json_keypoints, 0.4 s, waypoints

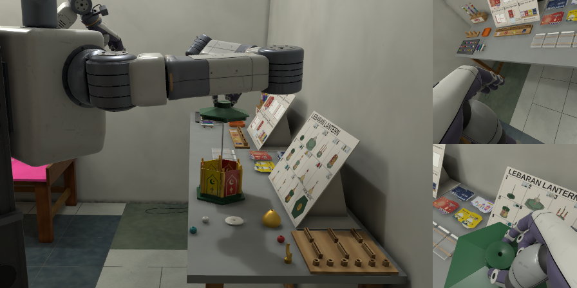R 597 -82 306, 28 40 -87, 83 -56 1, 23, tips 17 21 124, 17 72 125, 6 45 62, -10 43 56, -22 42 51. L 503 368 404, 0 0 -100, -100 0 0, 96, tips 15 12 123, 21 -106 124, 4 -106 125, -13 -107 122, -28 -104 102. Base. Camera -420 -868 528, 75 60 -27, 63 -77 4
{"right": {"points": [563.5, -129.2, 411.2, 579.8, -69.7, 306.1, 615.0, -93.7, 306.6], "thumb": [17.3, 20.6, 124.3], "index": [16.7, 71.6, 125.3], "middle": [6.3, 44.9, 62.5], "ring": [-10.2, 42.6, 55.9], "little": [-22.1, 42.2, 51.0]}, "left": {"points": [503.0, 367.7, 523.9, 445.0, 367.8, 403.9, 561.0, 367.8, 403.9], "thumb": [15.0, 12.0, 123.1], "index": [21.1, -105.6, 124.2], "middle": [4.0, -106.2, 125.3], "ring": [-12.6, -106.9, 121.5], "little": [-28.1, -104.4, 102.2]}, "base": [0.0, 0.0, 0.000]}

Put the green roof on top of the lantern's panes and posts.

{"right": {"points": [563.8, -129.2, 401.1, 585.9, -73.7, 296.1, 609.3, -89.6, 296.4], "thumb": [20.0, 49.1, 115.5], "index": [18.9, 44.4, 116.1], "middle": [6.3, 44.8, 63.0], "ring": [-10.3, 42.8, 55.6], "little": [-21.4, 41.3, 51.0]}, "left": {"points": [502.9, 367.8, 523.9, 444.9, 367.9, 403.9, 560.9, 367.9, 403.9]}}
